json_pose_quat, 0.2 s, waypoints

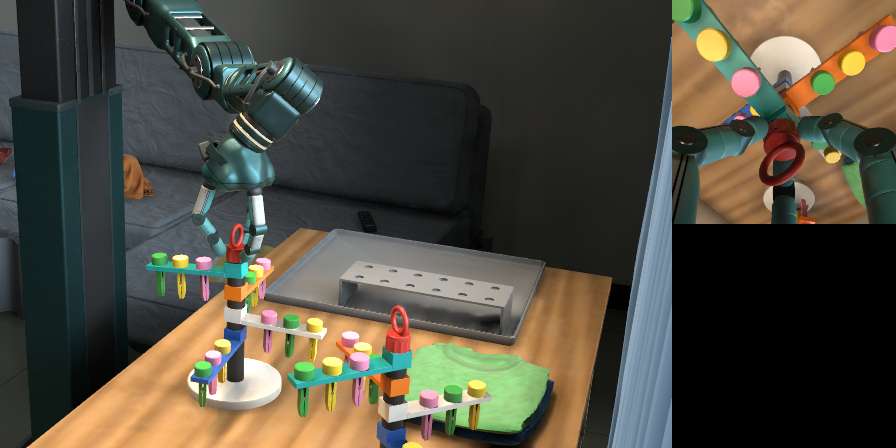R 444 -450 224, 0 -1 -100, 90 43 -1, 28, tips 0 -23 152, 19 11 152, -19 11 153. Base. Camera 964 -1640 702, -28 90 -32, 95 31 5
{"arm": {"position": [0.444, -0.450, 0.224], "rotation": [0.003, 0.532, 0.847, -0.006], "gripper": 0.028, "thumb": [0.000, -0.023, 0.152], "index": [0.019, 0.011, 0.152], "middle": [-0.019, 0.011, 0.153]}, "base": [0.000, 0.000, 0.000]}

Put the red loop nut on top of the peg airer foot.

{"arm": {"position": [0.442, -0.446, 0.226], "rotation": [-0.007, 0.476, 0.880, -0.012], "gripper": 0.042, "thumb": [0.000, -0.032, 0.152], "index": [0.026, 0.015, 0.152], "middle": [-0.028, 0.016, 0.152]}}
